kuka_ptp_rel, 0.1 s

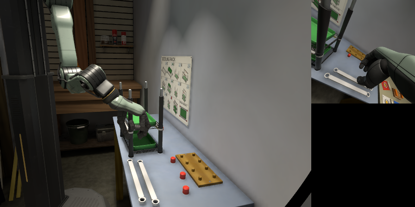R joints 50 15 88 37 -85 -65, 514 -308 183, 6 2 -100, 95 29 6, 27, tips 19 33 148, 31 79 150, 8 79 150, -13 49 80. Torso joints 799. Base. Camera 666 -1016 476, -10 97 -23, 99 10 2

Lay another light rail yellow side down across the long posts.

PTP_REL {A1 0.10, A2 1.29, A3 -5.39, A4 0.37, A5 2.67, A6 -2.70}
GRIP(26.8)
